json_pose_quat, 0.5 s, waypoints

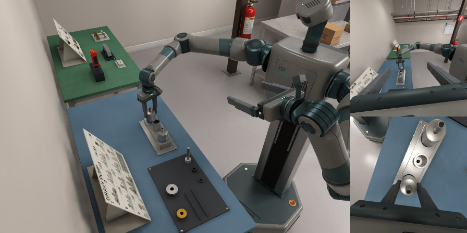R 530 -575 92, 0 0 -100, 100 2 0, 56. L 547 36 577, -24 -92 -31, -97 22 9, 128. Base. Camera 1185 405 1076, -50 -57 -65, -75 66 -1
{"right": {"position": [0.530, -0.575, 0.092], "rotation": [0.001, -0.701, -0.714, -0.001], "gripper": 0.056}, "left": {"position": [0.547, 0.036, 0.577], "rotation": [0.480, 0.525, -0.616, 0.338], "gripper": 0.128}, "base": [0.000, 0.000, 0.000]}

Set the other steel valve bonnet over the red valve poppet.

{"right": {"position": [0.530, -0.575, 0.088], "rotation": [0.001, -0.769, -0.640, -0.001], "gripper": 0.045}, "left": {"rotation": [0.480, 0.525, -0.616, 0.339]}}
